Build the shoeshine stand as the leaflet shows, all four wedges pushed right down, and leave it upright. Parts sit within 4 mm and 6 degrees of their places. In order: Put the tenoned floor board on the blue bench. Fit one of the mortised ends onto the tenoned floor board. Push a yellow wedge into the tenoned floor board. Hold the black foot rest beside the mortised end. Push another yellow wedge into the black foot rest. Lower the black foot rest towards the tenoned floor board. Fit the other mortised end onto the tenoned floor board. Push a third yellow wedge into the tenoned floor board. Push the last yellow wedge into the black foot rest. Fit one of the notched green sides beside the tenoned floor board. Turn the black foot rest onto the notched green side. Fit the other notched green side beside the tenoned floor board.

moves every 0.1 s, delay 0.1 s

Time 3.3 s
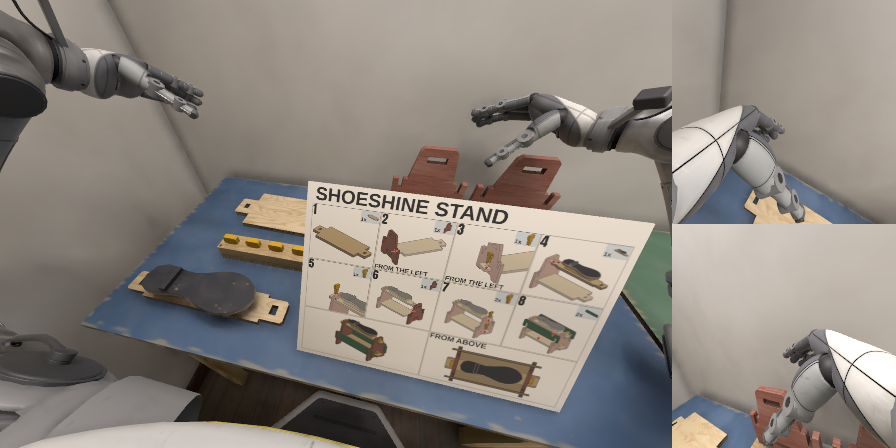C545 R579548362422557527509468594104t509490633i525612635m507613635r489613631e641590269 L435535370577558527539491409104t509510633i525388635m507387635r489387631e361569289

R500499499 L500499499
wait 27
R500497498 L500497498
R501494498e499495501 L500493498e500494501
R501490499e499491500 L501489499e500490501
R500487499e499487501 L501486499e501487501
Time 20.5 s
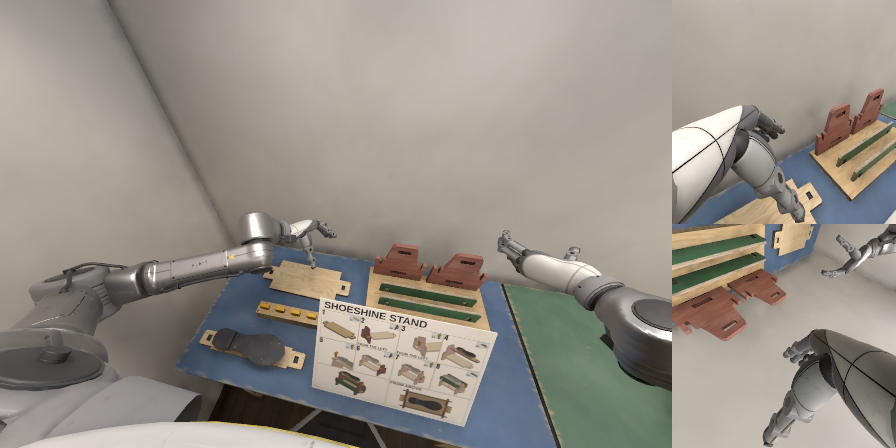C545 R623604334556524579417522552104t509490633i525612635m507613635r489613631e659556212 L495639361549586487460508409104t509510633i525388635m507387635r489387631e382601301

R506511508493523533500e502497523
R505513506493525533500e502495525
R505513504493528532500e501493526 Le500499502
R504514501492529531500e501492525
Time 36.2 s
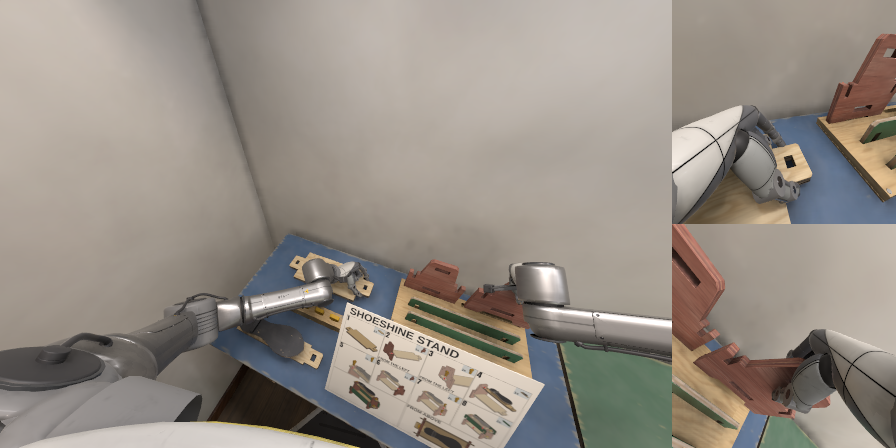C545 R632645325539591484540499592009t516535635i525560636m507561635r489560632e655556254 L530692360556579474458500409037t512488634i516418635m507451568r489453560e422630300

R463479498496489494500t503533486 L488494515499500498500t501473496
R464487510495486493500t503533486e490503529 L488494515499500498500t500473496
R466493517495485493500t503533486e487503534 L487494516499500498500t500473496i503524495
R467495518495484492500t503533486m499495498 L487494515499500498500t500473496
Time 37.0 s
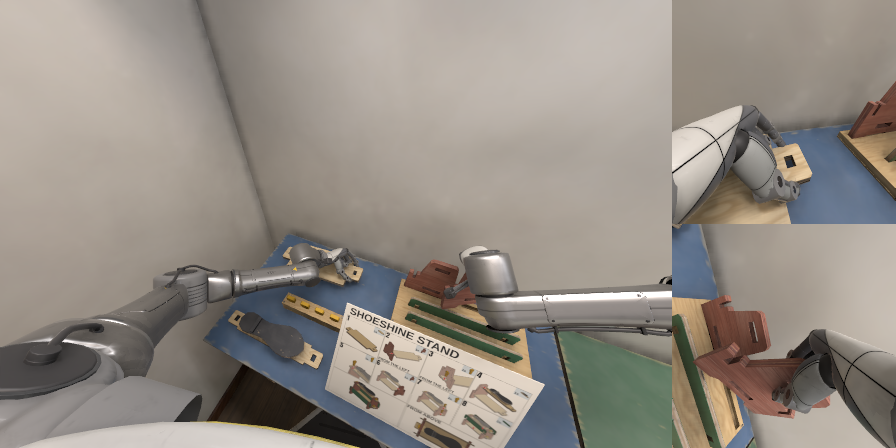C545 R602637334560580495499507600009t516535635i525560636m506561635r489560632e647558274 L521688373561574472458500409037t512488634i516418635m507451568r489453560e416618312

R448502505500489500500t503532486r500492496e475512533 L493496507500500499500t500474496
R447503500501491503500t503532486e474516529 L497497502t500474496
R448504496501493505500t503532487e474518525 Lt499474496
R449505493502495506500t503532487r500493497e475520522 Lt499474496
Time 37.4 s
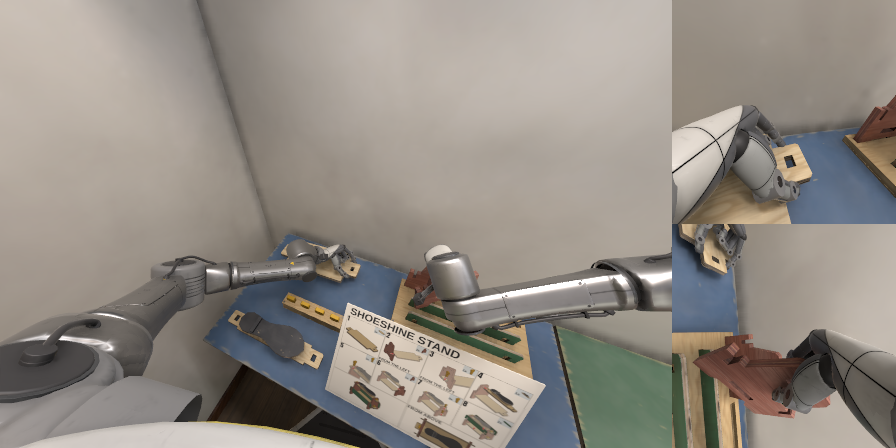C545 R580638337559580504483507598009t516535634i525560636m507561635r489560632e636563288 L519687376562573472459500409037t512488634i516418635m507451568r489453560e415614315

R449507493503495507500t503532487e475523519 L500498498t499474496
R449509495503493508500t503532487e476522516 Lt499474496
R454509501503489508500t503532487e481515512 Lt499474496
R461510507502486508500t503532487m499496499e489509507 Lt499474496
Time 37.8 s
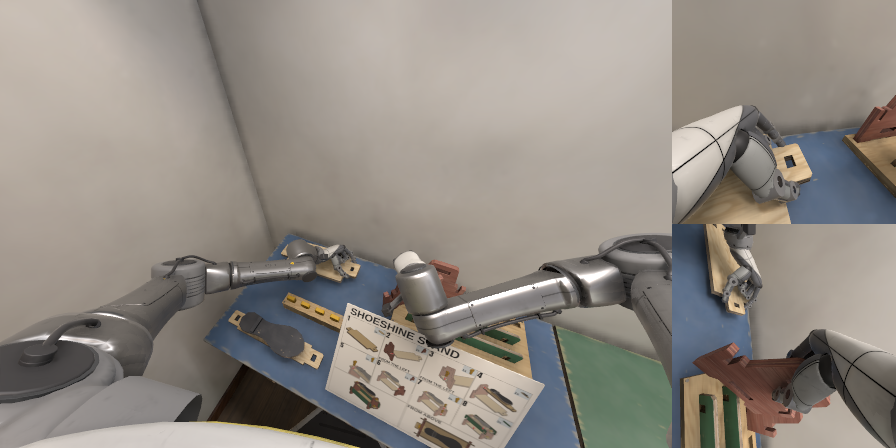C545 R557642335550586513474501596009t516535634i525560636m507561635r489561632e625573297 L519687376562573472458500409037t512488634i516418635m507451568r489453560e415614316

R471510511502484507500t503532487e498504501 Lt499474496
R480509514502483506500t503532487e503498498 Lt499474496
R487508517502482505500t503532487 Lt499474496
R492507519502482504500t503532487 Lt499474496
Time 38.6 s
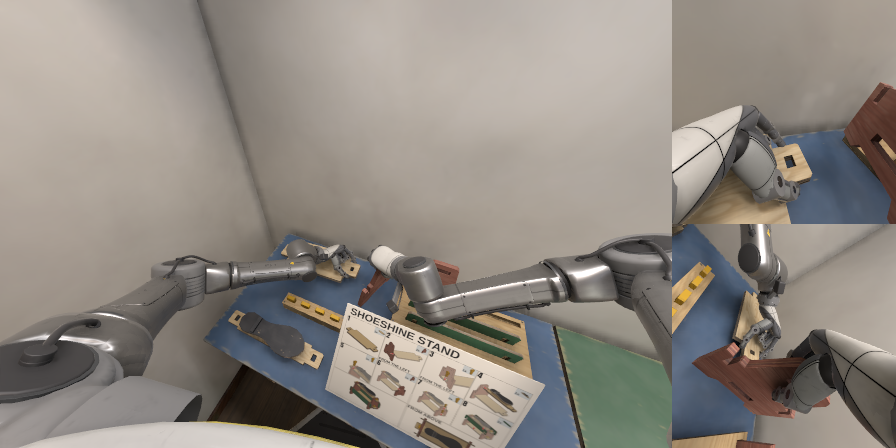C545 R542651351526590535431492572009t516535634i525560636m506561635r489561632e625573296 L519687376562573472458500409037t512488634i516418635m507451568r489453560e415614315

R500506522502482503500t503532487r499492496 Lt498474496
R500507522502483503500t503532487 Lt498474496
R497510521501484503500t503532487 Lt498474496
R493516519501487502500t503532487r501493497 Lt498474496
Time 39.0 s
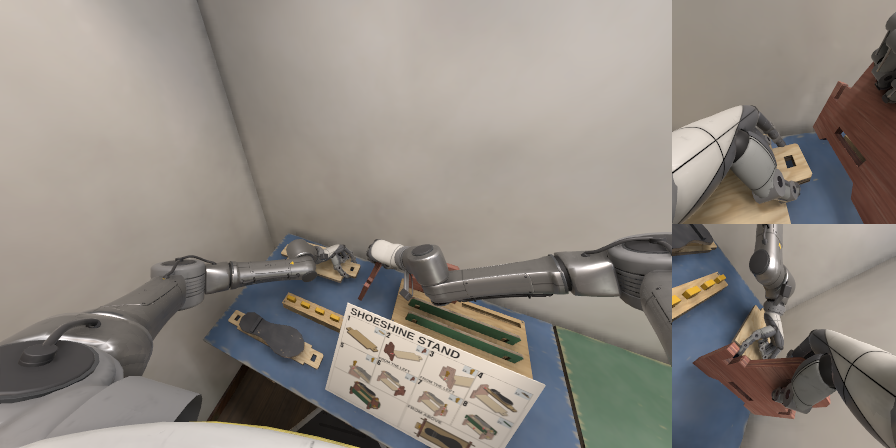C545 R540655361512590542415488551009t516535634i525560636m506561635r488560631e627572295 L519686376562573472458500409037t512488634i516418635m507451568r489453560e415614315

R489518515501491502500t503532487 Lt498474496
R488516509t503532487 Lt498474496
R492510504t503532487r500493497 Lt498474496
Rt503532487 Lt498474496
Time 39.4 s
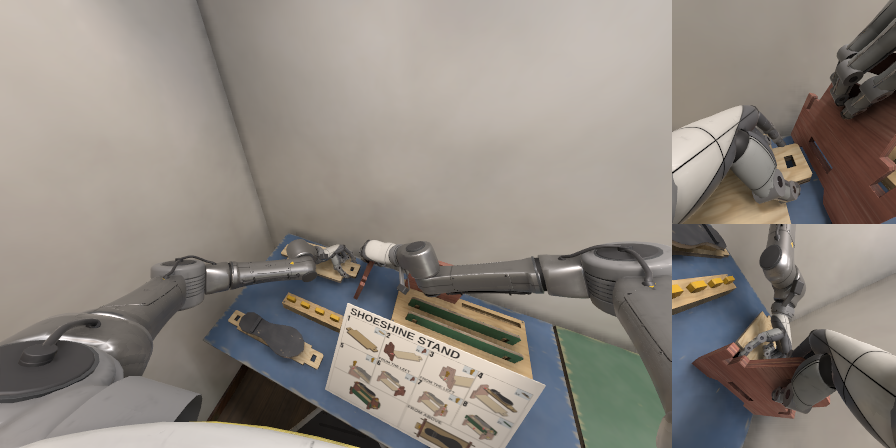C545 R535662367506590543410486542009t516535634i525560636m506561635r489561631e622579297 L519687376562573472458500409037t512488634i516418635m507451568r489453560e415614315

R500499499t503532487 Lt498474496
R501498499t503532487i496480490 Lt498474496
Rt502532487 Lt497474496
Rt503532487i495481491 Lt497474496
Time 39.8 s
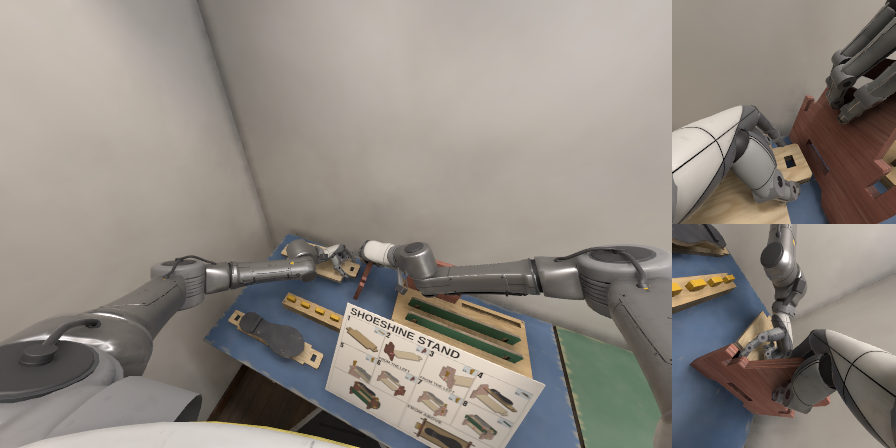C545 R535663368506590544410486542009t516534635i529558635m506561635r489561632e622580297 L519686376562573472458500409037t512488634i516418635m507451568r489453560e415614315

Rt503533486i491485493 Lt497474496
R502499499t503534487m500497499 L501498497t497474496
Rt503534487i492484493r500492496 Lt497474496
Rt503532487i495479490r500494497 Lt497474495i504524494
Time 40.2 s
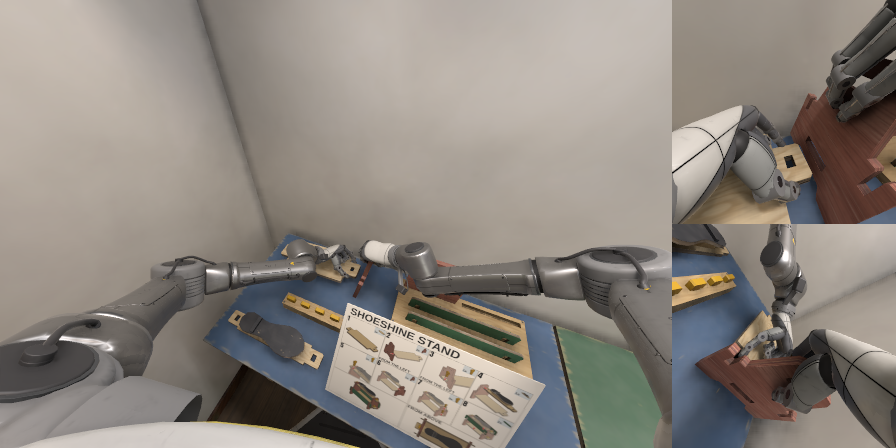C545 R535663368506590544410486542009t516535635i525561636m506561635r489559631e622580297 L519686375562573472458500409037t512488634i516418635m507451568r489453560e415614315

R500498498t503531487i496477489m500496498 L501498498t497474495
Rt503532487i493479490r500494497 Lt497474495i503525494
Rt503533487 Lt497472495i502526494
Rt503532487r500494498 L500498498500501500500t497471495
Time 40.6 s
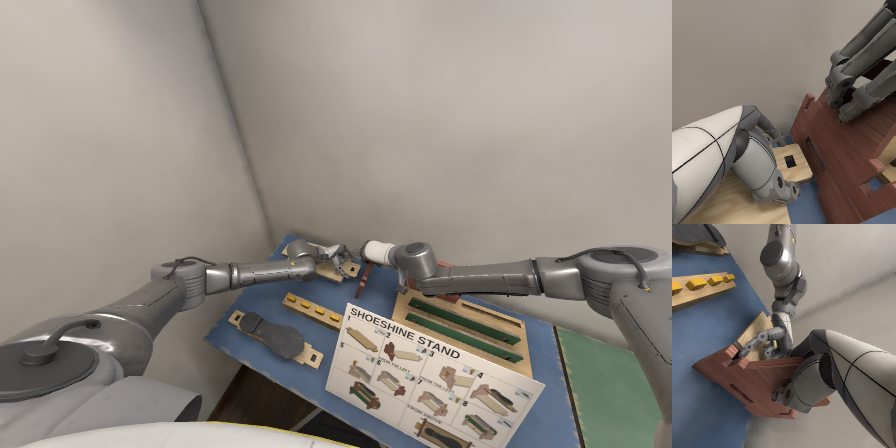C545 R535663368506590544410486542009t516534635i528559635m506561635r489561631e622580296 L519686375562573472459500409037t512488634i517418635m507451568r489453560e415614315

Rt504533487r500494497 Lt497471495
Rt504533487 Lt497472495
Rt504533487r500493497 Lt497472496
Rt504533487i491481491r500494497 Lt497473496i503525494
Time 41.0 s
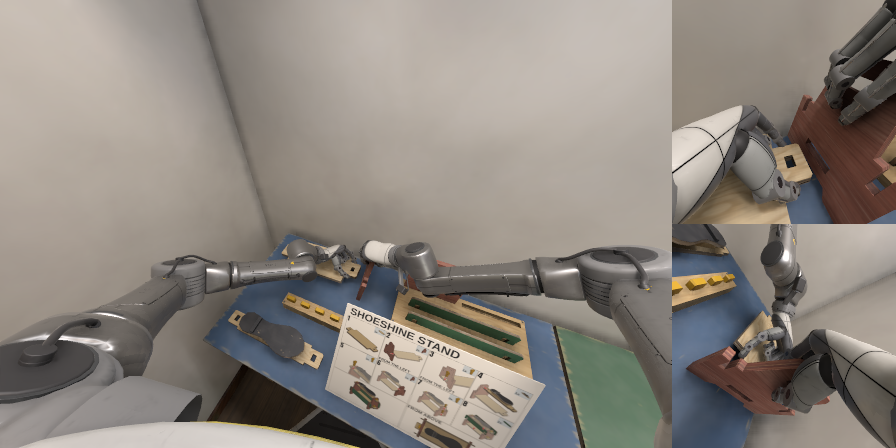C545 R535663368506590544410486542009t516534635i530558635m506561635r489562631e622580296 L519686375562573471458500409037t512488634i516418635m507451568r489453560e415613315

Rt504533486i491480490 Lt497473496
Rt504533486 Lt497472495
Rt504533486 Lt497472495
Rt504533487r500496498 Lt497472495
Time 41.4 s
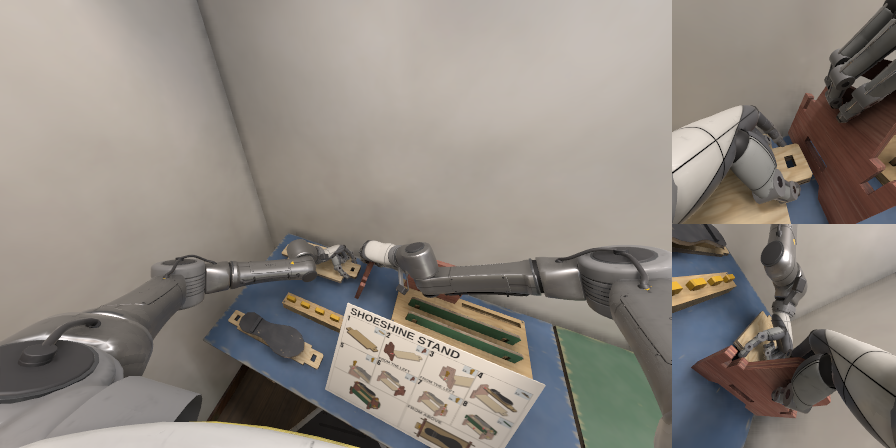C545 R535663368506590544410486542009t516535635i526559636m506561635r488561630e622580296 L519686375562573471458500409037t512488634i517418635m507451568r489453560e415613316

Rt504533487 Lt497472495
Rt504533487 Lt497472495
Rt504533487 Lt497472495
Rt504533486r501497499 Lt497472495
Rt504533486i495478489 Lt497472495
Rt504533486 Lt497472495
Rt504533486 Lt497472495
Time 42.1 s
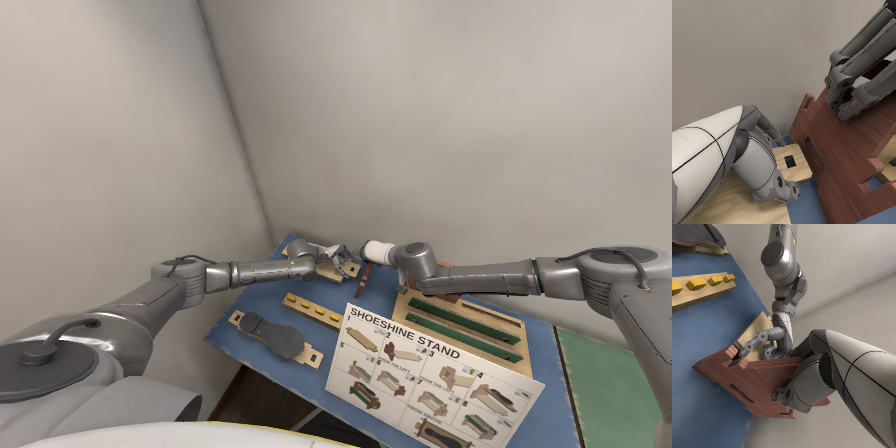C545 R535663368506590544410486542009t516535635i526559636m506561635r489561630e622580296 L519686375562573471458500409037t512488634i517418635m507451568r489453560e415613316

Rt504533486 Lt497472495
Rt504533486 Lt497472495
Rt504532487 Lt497472495
Rt504532487i495477489 Lt497472495
Rt504533486 Lt497472495
Rt504533486 Lt497472495
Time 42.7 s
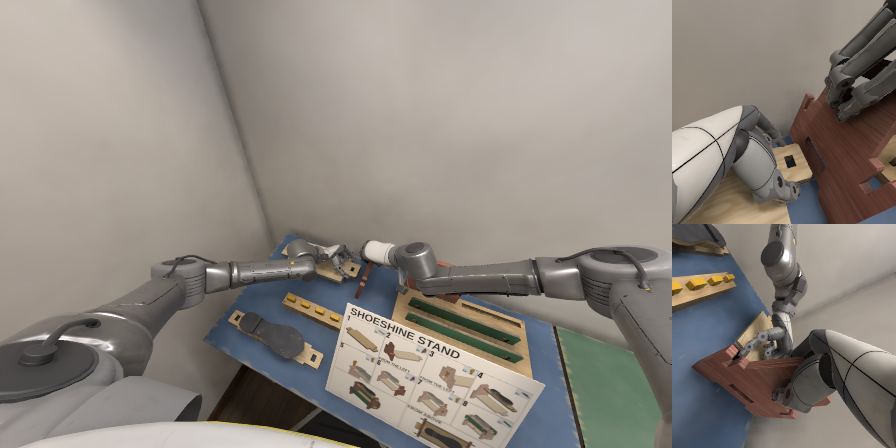C545 R535663368506590544410486542009t516535635i524560636m506561635r489562630e622580296 L519686375562573471458500409037t512488634i517418635m507451568r489453560e415613316

Rt504532486i498477489 Lt497472495
Rt504532487 Lt497472495
R499499499500499500500t504532487 Lt497472495
R496500499499498500500t504532487r500498499 Lt497472495
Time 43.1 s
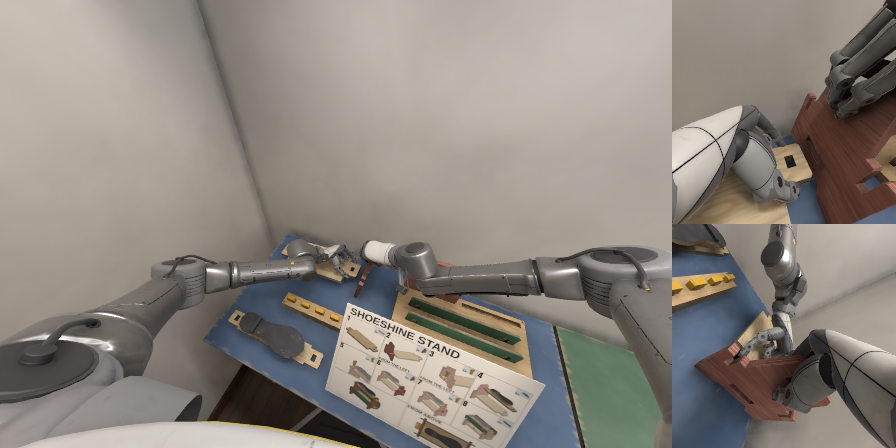C545 R535663368506590544410486542009t516535635i523560636m506561635r489561630e622580296 L519686375562573471458500409037t512488634i517418635m507451568r489453560e415613316

R495500499498497501500t504532487 Lt497472495
R495500500498496501500t504532487 Lt497472495
R496501499498497501500t504532487 Lt497472495
R498504499t503532487 Lt496472495
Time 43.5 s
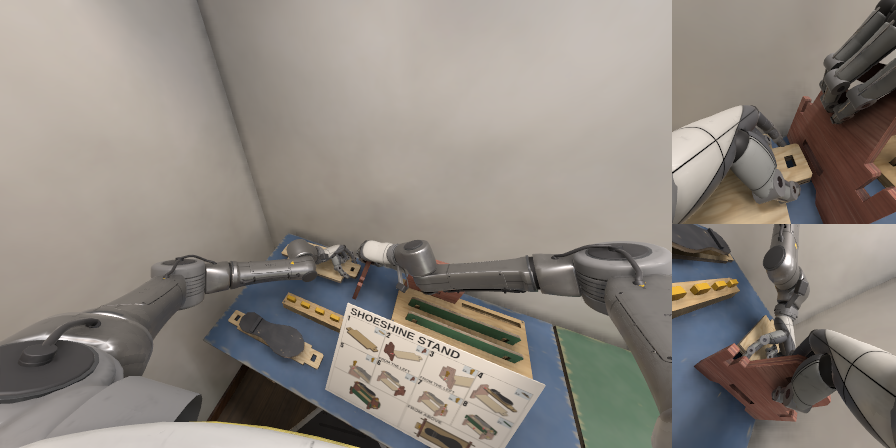C545 R533664368502591541408486537009t516535635i523560636m506561635r489561630e620580298 L519686375562573471458500409037t512488634i517418635m507451568r489453560e415613316

R500504499t503532487 Lt496472495
Rt503532487 Lt496472495
Rt503532487r499498500 Lt496472495
Rt503532487 Lt496472495
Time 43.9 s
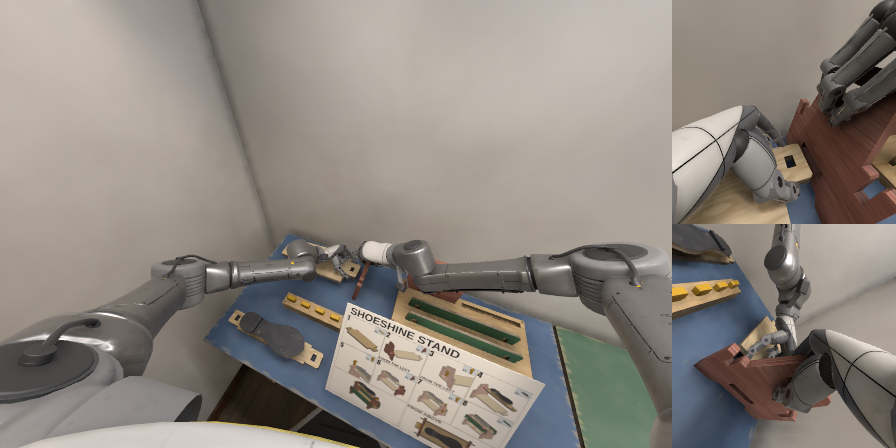C545 R533665368502591541408486537009t516535635i523560636m506561635r489561630e620581298 L519686376562573471458500409037t512488634i517418635m507451568r489453560e415613316

Rt503532487 Lt496472495
Rt503532487 L501498499t496472495
R501502498500500501500t503532487r500497499 L504498497t496472495
R502502498501500502500t503532487 L507498496t496472495
Rt502532487 L507499495t496472495
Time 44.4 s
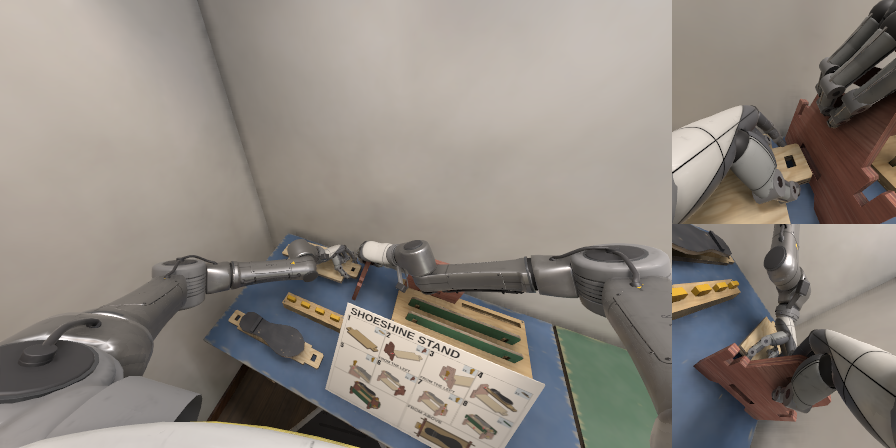C545 R533665368501591541408485537009t516535635i523560636m506561635r488561631e620581298 L520686375562573471458499409037t512488634i517418635m507451568r489453560e416614316

R502502498t502531487 L505499496t496472495
Rt502532487 L503498497t496472495
Rt502532487 L502498498t496472495
Rt502531487 L502498498t496472495
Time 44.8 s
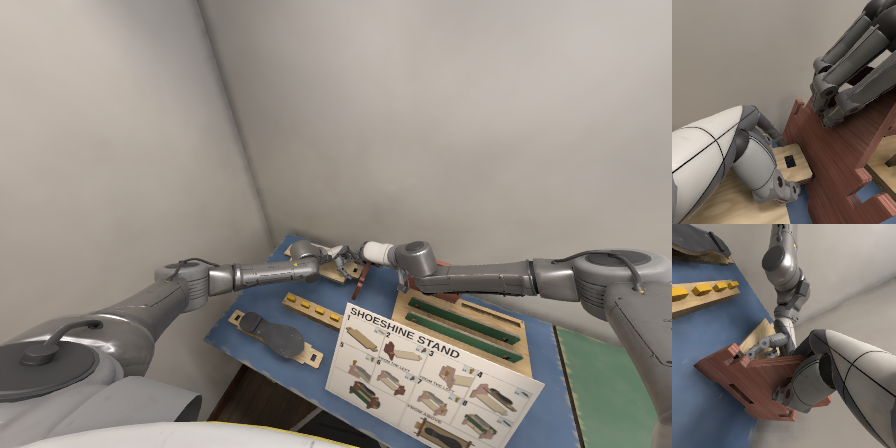C545 R533665368501591542409484537009t516535635i523560636m506561635r488561631e621582297 L522686374562573471458500409037t512488634i517418635m507451568r489453560e417615315

Rt502531487 L502499498t496472495
Rt502531487 L502500498t496472495
Rt502531487 L502501498t496472495
Rt501531487 L502501498501500501500t496472495
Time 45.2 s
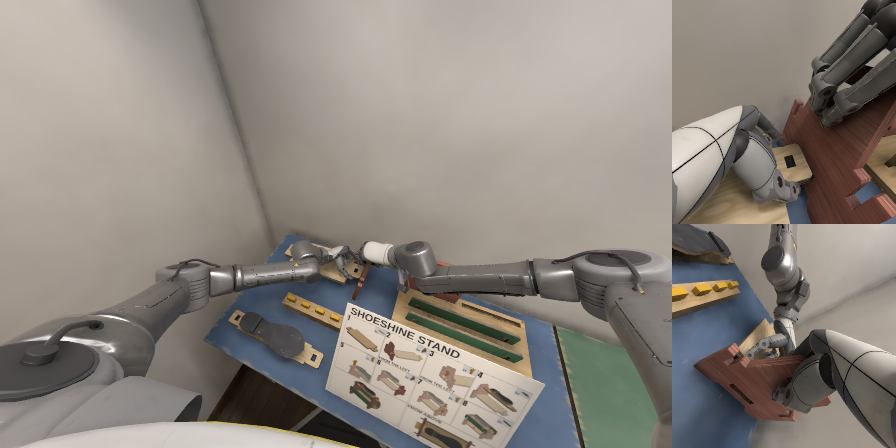C545 R533665368501591542409484537009t516535635i523560636m506561635r488561631e621582297 L523686374562573471458500409037t512488634i517418635m507451568r489453560e417616315

R499502499t501531487r501498500 L501501498t496472495i503526494
R496501500498500497500t501531487 Lt496472495
R493501501497500495500t501531487 Lt497472495
R490502502497500494500t501531487r500497499 L499500499t496472495
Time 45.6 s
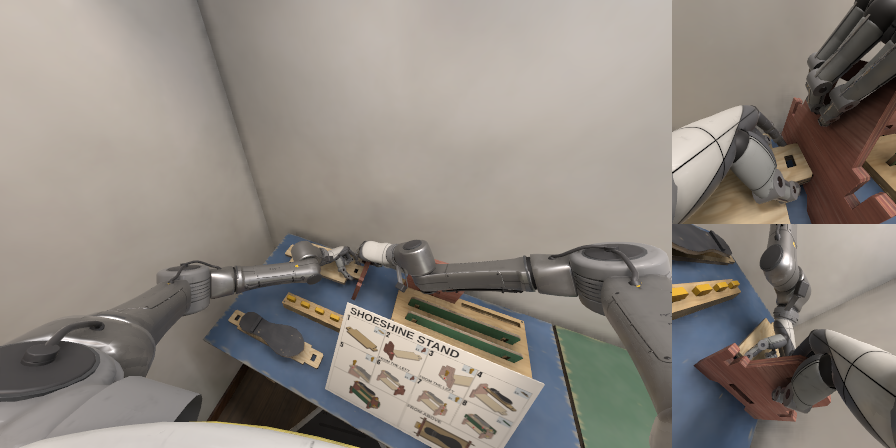C545 R532665369504592540408488537009t516535635i523560636m506561635r489561631e618579301 L523687374561574472458500409037t512488634i518418635m507451568r489453560e417617314

R491501502497500493500t501531487r500496499 L499500499t496471495
R491502502497500493500t501531487 Lt496472495
R492502502497500494500t501531487 L501499498t496472495
R492502502497500494500t500531487e475481518 L502499498t497472495
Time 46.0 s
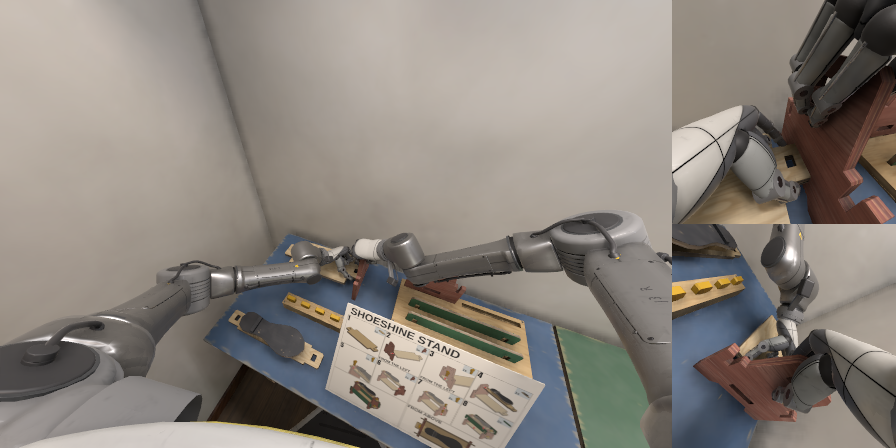C545 R529665370512592537407497537009t516535635i523560636m506561635r489561631e612572307 L523687374561574472458500409037t512488634i518418636m507451568r489453560e418617314

R493502501497501494500t500531487e476482516 L503499497500500500500t497472495
R494502501498501495500t500532487i498477489e478487513 L503499497t497472495
R495502501498500496500t500531487 L503498497t497472495
Rt500532487 Lt497472495
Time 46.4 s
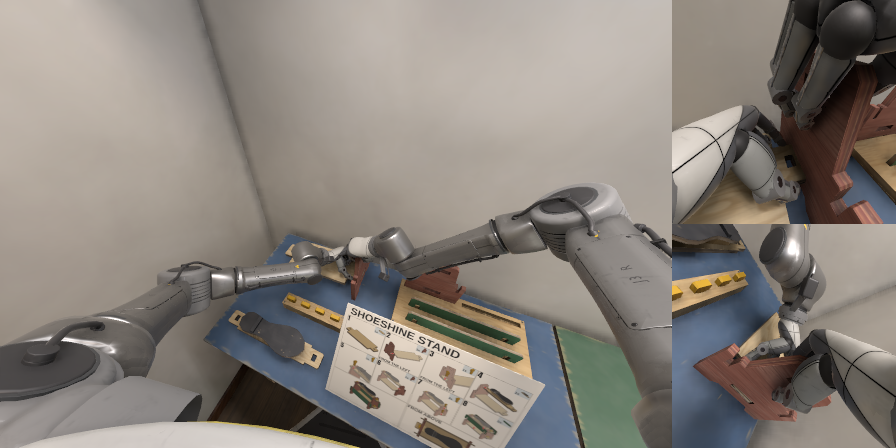C545 R526665371519592533408506538009t516535635i524560636m506561635r489561631e603564314 L523687374561574471458499409037t512488634i518418636m507451568r489453560e418617314

Rt500532487 Lt497472495
Rt500531487 Lt497472495
Rt500531487 Lt497473495
Rt500531487 L501499498t497473495
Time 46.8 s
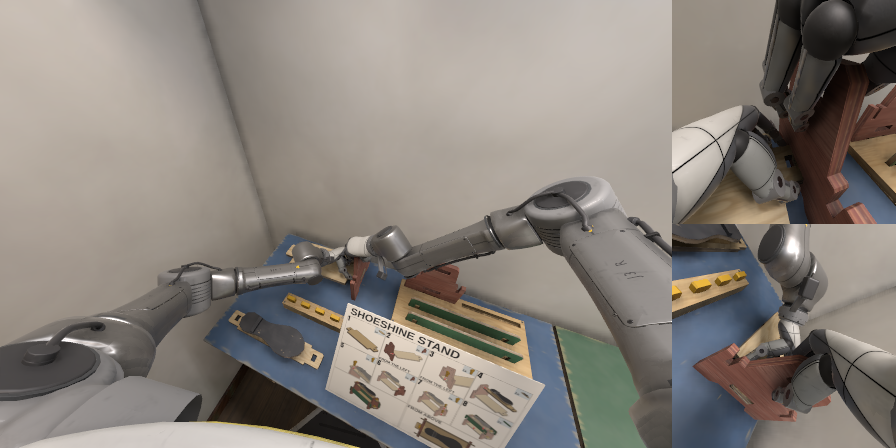C545 R526665371520592533408507538009t516535635i524560636m506561635r489561631e600562315 L524687373561574472458500409037t512487634i518418636m507451568r489453560e418617313

Rt500531487 Lt497473495
Rt500531487 Lt497473496
Rt500531487 Lt497473496
Rt500531487 Lt497473496
Rt500531487 Lt497473496i502526494
Rt500531488 Lt497473495
Rt500531488 Lt497472495i502527493
Rt500531488 Lt497472495
Rt500531488 Lt497472495
Rt500532487 Lt497472495
Rt500532487 Lt498476497i502523495
Rt499532488 Lt499490499i501510499
Rt499531488m500497499 Lt500501500i500499500
Rt499531488
Rt499532487 Lt500501500
Rt499532487 Li500500499
Rt499532487 Lt500502500i500499500
Rt499532488 Lt499505500i500493500m500501503r500501502
Rt499532488 Lt499508500i500488500m500501506r500501505
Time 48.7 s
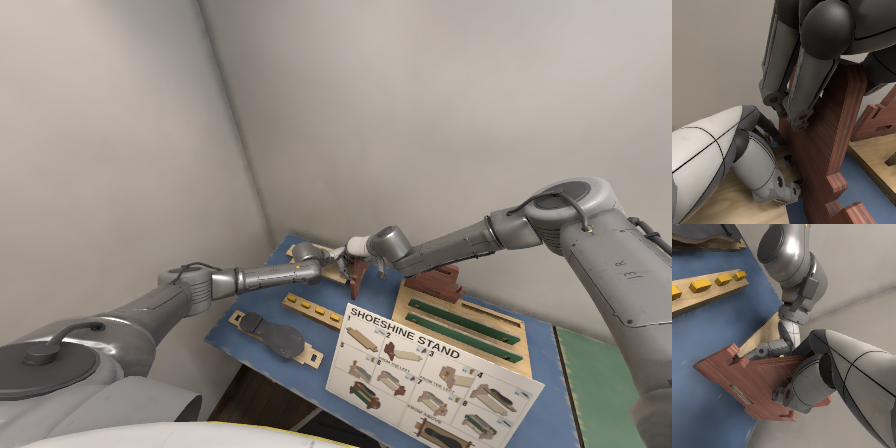C545 R526665371520592533408507538009t516535635i524560636m506561635r489561631e600562315 L524687373561574471458500409041t512490634i517415635m507451568r489453560e418617313

Rt499532488 Lt498508500i499488500m500500506r500501506
Rt499532487 Lt499504500i499493500m500500507r500501506
Rt499532487 Lt500501500m500500506r500501505
Rt499531487 Lt500498500m500501505r500502504
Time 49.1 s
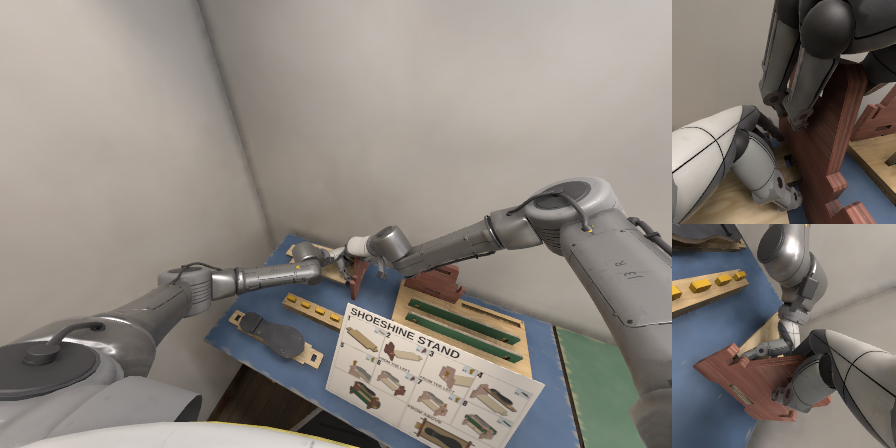C545 R526665371520592533408507538009t516535635i524560636m506561635r489561631e600562315 L524687373561574471458500409055t511498634i516402636m507452575r489455567e418617313

Rt499531488 Lr500501503
Rt499531488 Lt500499500
Rt499531488 Lm500500501r500500501
Rt499531488
Rt499531488
Rt499531488
Rt499531488
Rt499531488
Rt499531488 L498492500
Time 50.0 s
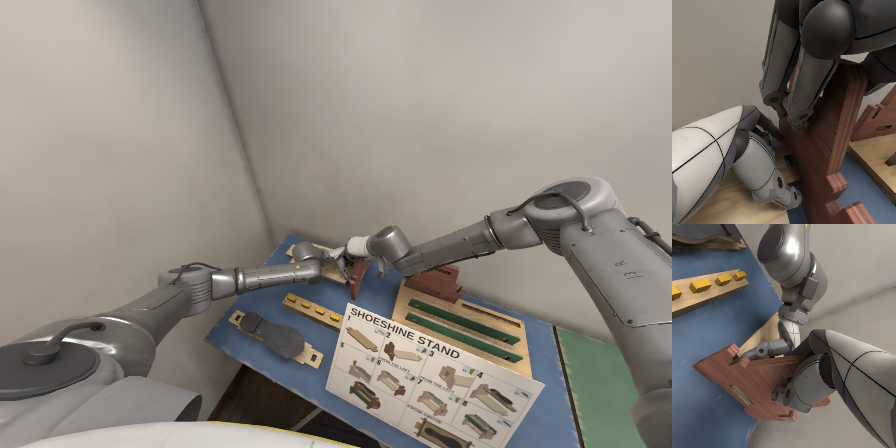C545 R526665371520592533408507538009t516535635i524560636m506561635r489561631e600562315 L524687373561574472458500409053t511497634i516401636m507453580r489456571e418617313

Rt499531488 L495483501
Rt499531488 L485478507498500503500
Rt499531488 L475478514495500506500e484461527
Rt499531488 L466484521493501509500
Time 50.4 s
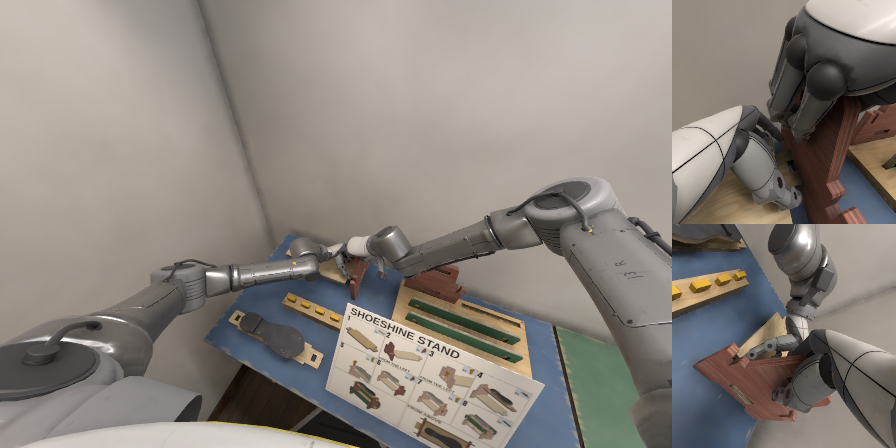C545 R526665371520592533408507538009t516535635i524560636m506561635r489561631e600562315 L520682375560575471458498409053t511497634i516401636m507453580r489456571e414614315

Rt499531488 L459491525493501511500
Rt498531488 L456493526496501510500
Rt498531488 L455494525500501507500
Rt498531488 L454495523505502505500
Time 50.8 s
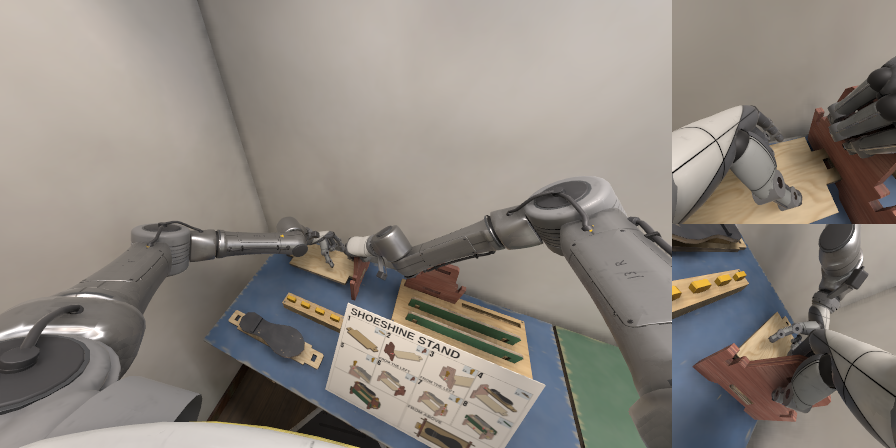C545 R526665371520592533408507538009t516535635i524560636m506561635r489561631e600562315 L503677385549579464459485410053t511497634i516401636m507453580r489456571e409594327

Rt498531488 L453497521508502503500
Rt498531488 L453502519508502502500
Rt498531488 L454507518508501501500
Rt498531488 L455512517507501501500
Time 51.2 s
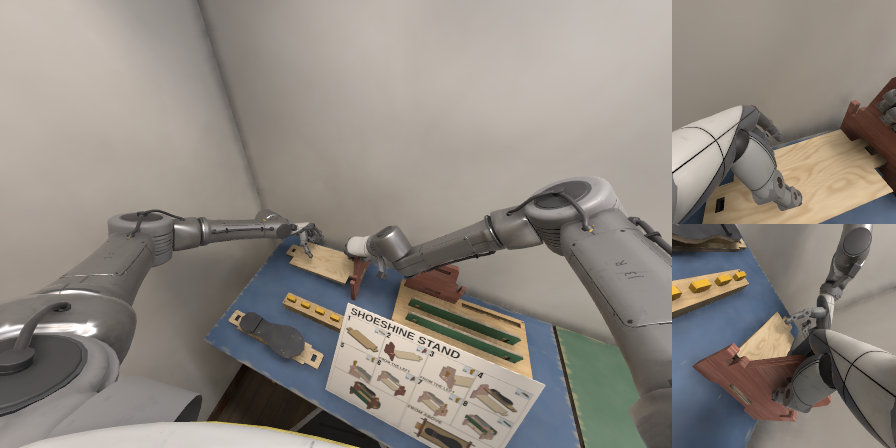C545 R526665371520592533408507538009t516535635i524560636m506561635r489561631e600562315 L480678397545585472457493410053t511497634i516401636m507453580r489456571e402590325

Rt498531488 L456517515505501502500
Rt498531487 L458522514504500502500
Rt498531488 L462525512504500502500
Rt498531488 L476526506503500502500
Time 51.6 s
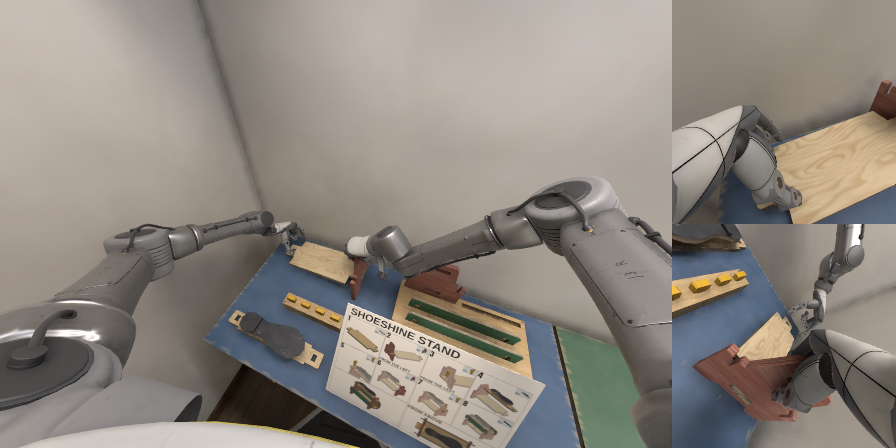C545 R526665371520592533408507538009t516535635i524560636m506561635r489561631e601562315 L463685403544587477457498410053t511497634i516401636m507453580r489456571e402597321

Rt498531488 L492526500
Rt498531488 L505518496
Rt498531488 L510507493
Rt498531488 L511500492e499497501
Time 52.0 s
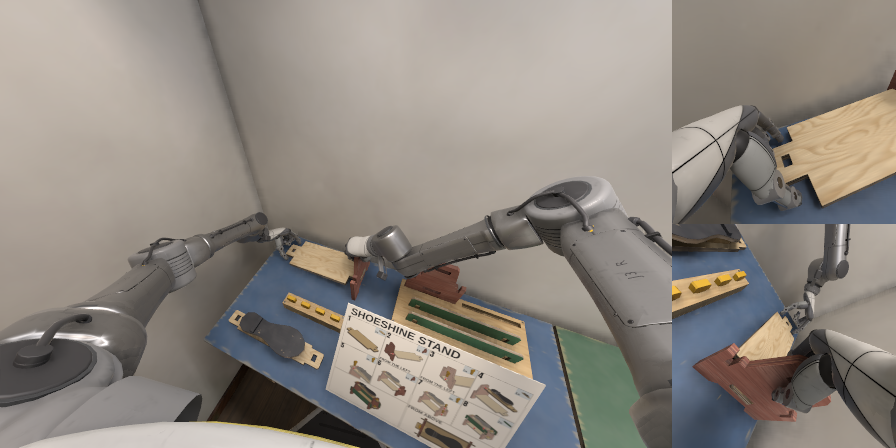C545 R526665371520592533408507538009t516535635i524560636m506561635r489561631e601562315 L458696404543588479456500410053t511497634i516401636m507453580r489456571e410605320

Rt498531488 L509498491501499501500
Rt498531488 L508498492
Rt498531488 L510498491500499500500
Rt498531488r499496499 L510498490500498500500
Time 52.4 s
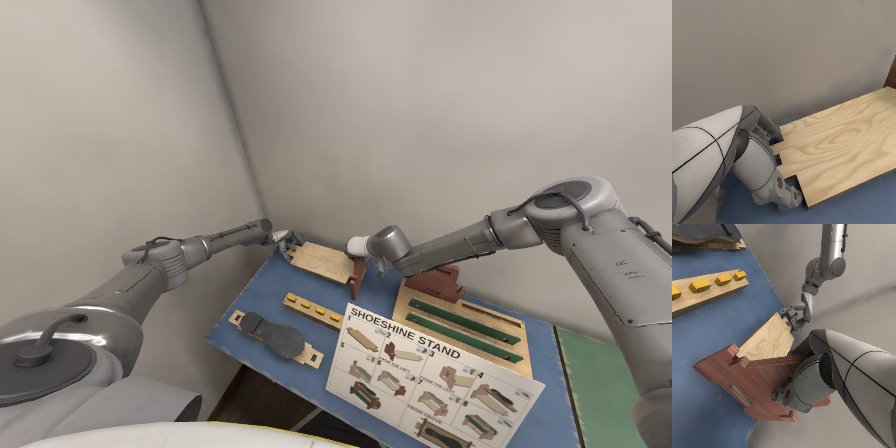C545 R526665371520592533408507538009t516535635i524560636m506561635r489561631e601562315 L461696402542589480457500410054t511497634i516401635m507453580r489456571e407603320

Rt498531488 L509498490i501501500
Rt498531488 L509498491500499500500
Rt498531488 L509498492
Rt498531488 L506498494i501501500
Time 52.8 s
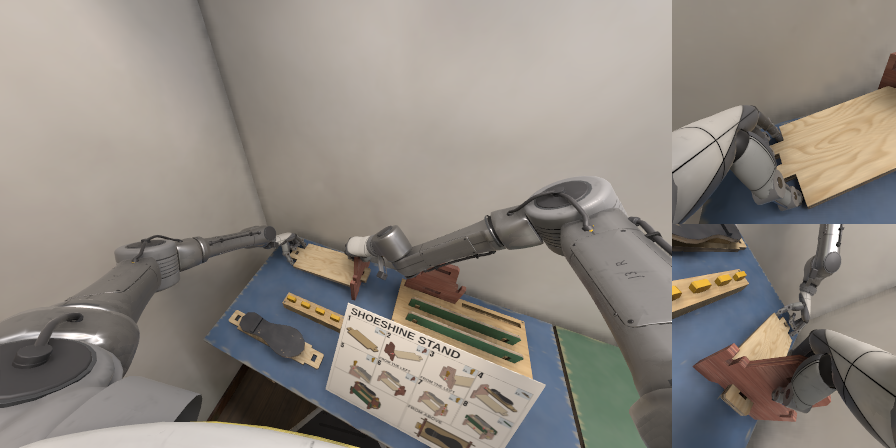C545 R526665371520592533408507538009t516535635i524560636m506561635r488561632e601562315 L465696398543589481460500409054t511497634i516401635m507453580r489456571e404601319

Rt498531488
Rt498531488
Rt497531488
Rt497531488
Rt497531488
Rt497531488
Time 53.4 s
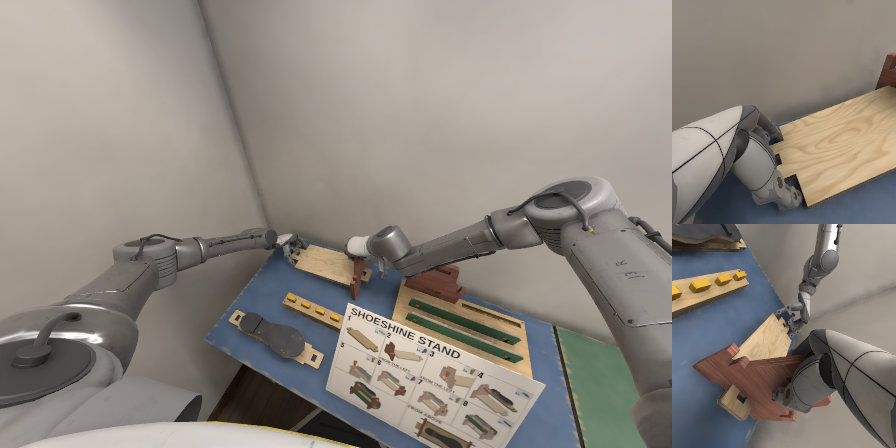C545 R526665371520592533408507538009t516535635i524560636m506561635r488561632e601562315 L466696397543588481460500408054t511497634i516401635m507453580r489456571e403600319

Rt497531488 L502498498500500500500
Rt497531488r501495498 Li501502501
Rt497531488
Rt497531488
Rt497531488
Rt497531488
R500502498500500499500t497531488
R498502500499500498500t497531488
R498502500t497531488m500498499
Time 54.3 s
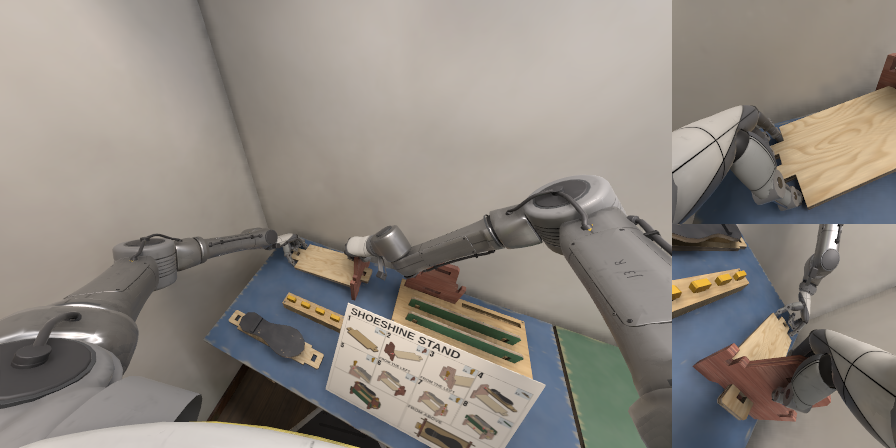C545 R526665371521592533408508538009t516535635i524560636m506561635r489560632e600561315 L466696397543588481460500408053t511497634i516402636m507453580r489456571e403600319

Rt497531488 Li502501500
R501502498500500500500t497531488 L503499497
Rt497531488 L505499497i502500500
Rt497531488 L505498497i502500500
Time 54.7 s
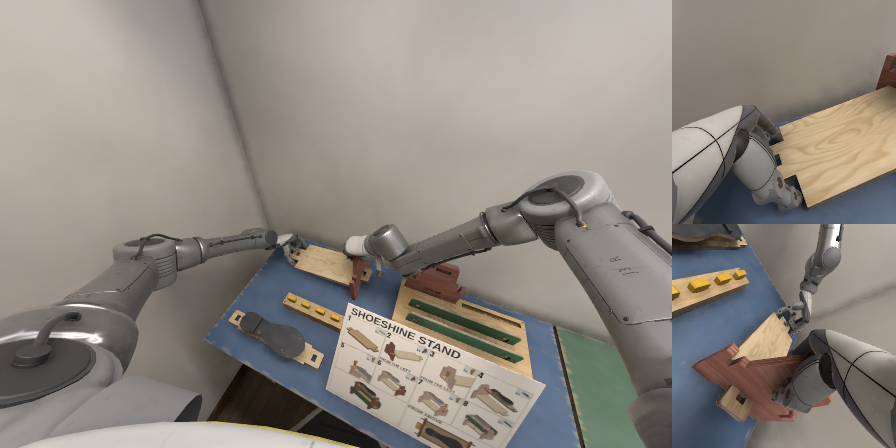C545 R525665372523592532408509538009t516535635i525560636m506561635r489560632e598560316 L466696397543588481460500408053t511497634i516402635m507453580r489456571e403600319

Rt496531488 L504498497
Rt496531488
Rt496531488
Rt496531487
Rt496531488
Rt499529489i496479490
Rt498514496i499490496m500499500r500498499 Li503500500
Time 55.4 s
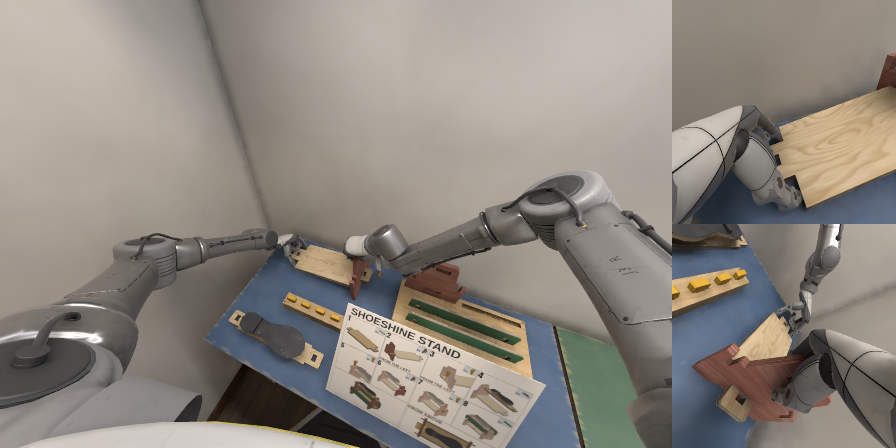C545 R525665372523592532408509538009t516535635i525559636m506561635r489560632e598560316 L467696397543588482461500408053t511497634i516402635m507453580r489456571e403600320

Rt500501500i499500500m500501500r500501500
Rt500501500i497501500
Rt500501500i499501500r500502500
Rt500501499i499501500m500502500 Li502501501
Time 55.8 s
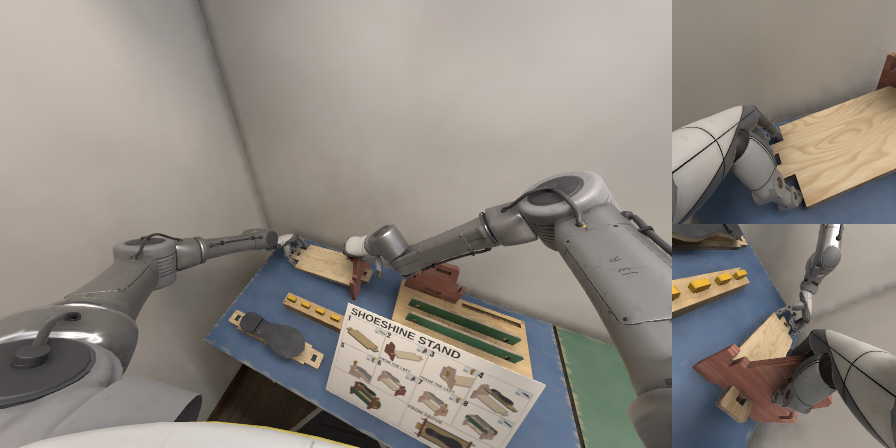C545 R525666371523592532408509538013t515532635i525560636m506562635r489561632e598560316 L467696397543588481461500408054t511497634i516401635m507453580r489456571e403600320

Rt500500499i499502500m500502500r500502500
R501499499t500497499i499506500m500506500r500506500 L502498497
Rt499495499i500510500m500508500r500509500
Rt499492499i500512500m500510500r500509500
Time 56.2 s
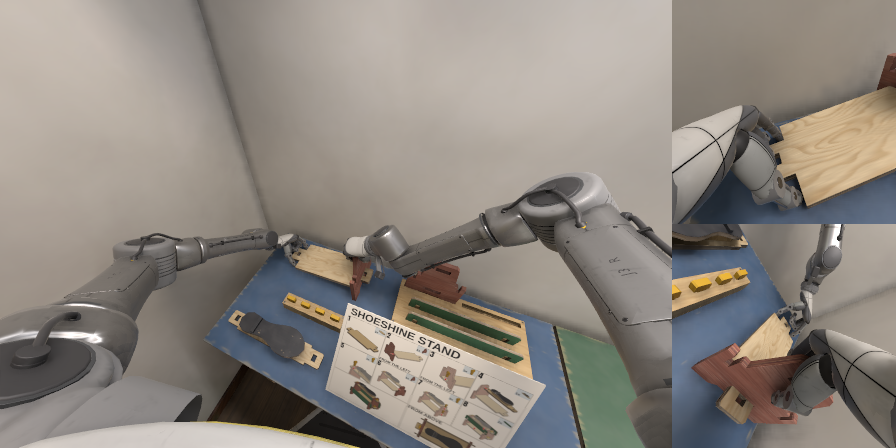C545 R525666371522592532408509538018t515530635i524563636m506565635r489564631e598561316 L467696397543588481460500408054t511497634i517401636m507453580r489456571e403600319

Rt498490499i500512500m500511500r500510500 Li501502500
Ri500509499m500509500r500510500
Rt500497500i500505500
Rt500501500 Li499500500
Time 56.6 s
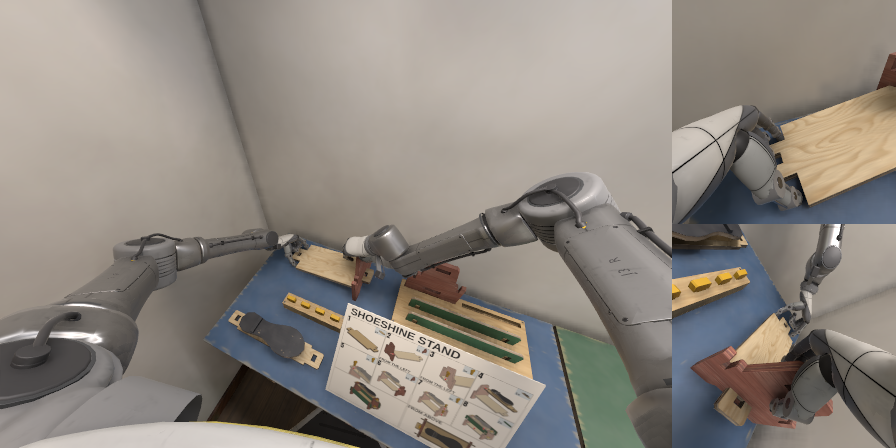C545 R525666371522592532408509538042t514520634i524577636m506578635r489577631e598561316 L467696397543588481460500408053t511497634i518402636m507453580r489456571e403600319

Rt500503500
hold
hold
Li499499500
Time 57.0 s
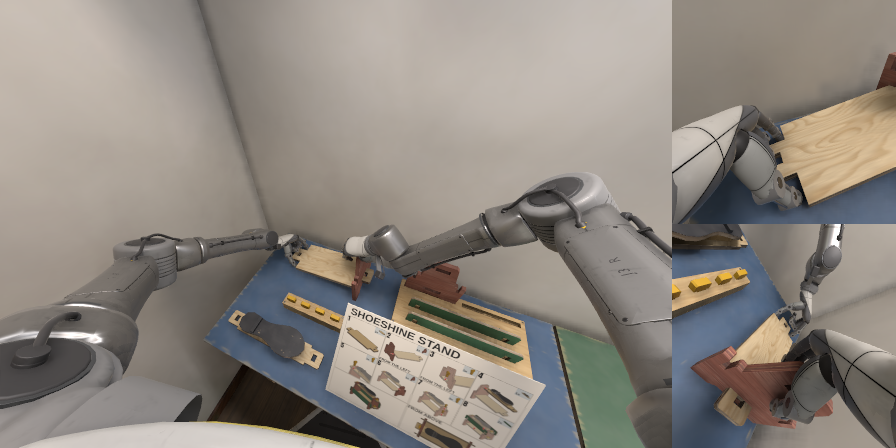C545 R525666371522592532408509538042t514521634i524579636m506580635r489580631e598561316 L467696397543588481460500408053t511497634i517402636m507453580r489456571e403600319

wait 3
R498489497 L496490501t500498500i500501500
R496476495 L492481502t501495500i500505500
R494465494 L495469497501503501500t501491500i500508500e486477505
R493459493 L502463488501507502500t502490500i500510500e483468507
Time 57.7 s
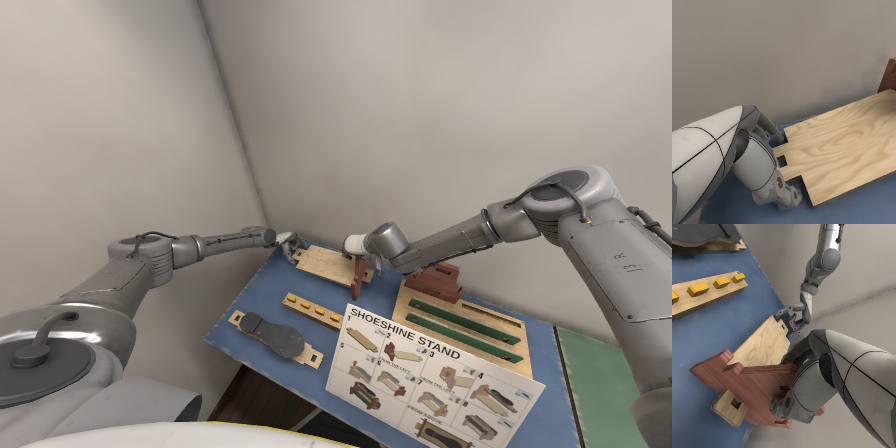C545 R524661371522592532408509538042t514522634i524579636m506580635r489580631e598556316 L465692398543588481460500408051t511495634i516403636m507453580r489456571e400597319

R496456492499501500500 L508470480501511504500t502489500i500511500e487473506
R503457490498504501500 L512483473502515506500t502490500i500511500e493484503
R520467487496509504500 L514489471502517507500t500496500i500502500
R537478484495513506500 L514490471503517507500t500495499i501507499m500500499r500500499
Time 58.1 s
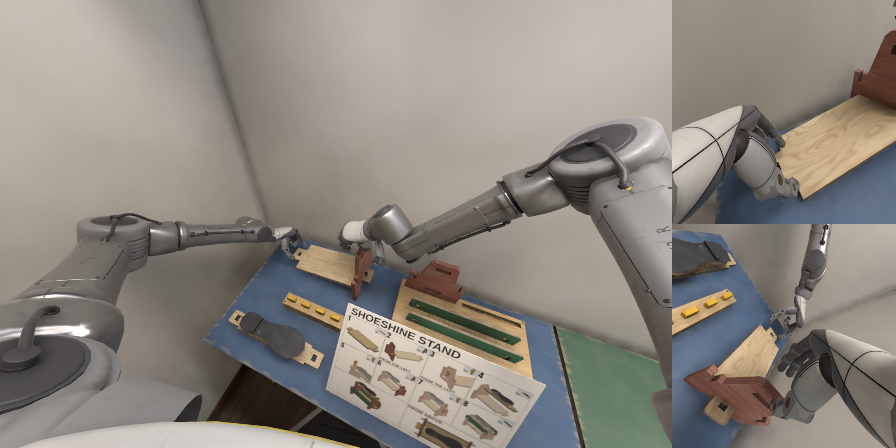C545 R523643368522593531409509540042t514522634i524579636m506580635r489580631e599539316 L467681391534591478446500416031t513482634i516416636m507453580r489456571e394585321

R547484482494515507500e541488477 L514491471504517507500t499504500i500502500m499500500r500501500
R548486482494515508500e541490474 L515491472505516506500t500501500i500505500r500500501
R546487482494515508500 L514493473506516505500t500498500r500500501
R545488482495515508500 L513495475507516504500t501496500i500502500
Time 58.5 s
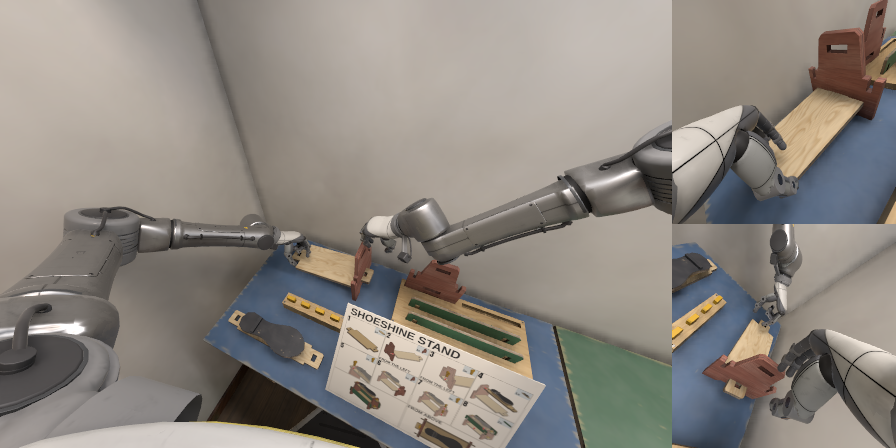C545 R542635359516597517420503560042t514522634i524579636m506580635r489580631e621532302 L472678378517596478425498434029t513482634i516421635m506453580r489457572e391580321

R546488483495515508500 L513497476508515504500t501496500
R547489482495515509500 L513497477510515503500t500491499i501511498m501500499r500500498
R547490482496516509500 L514497478511515502500t500500501i500501500m501500500r500500499
R546492482496516509500 L514498479511514502500t500499500i500501500
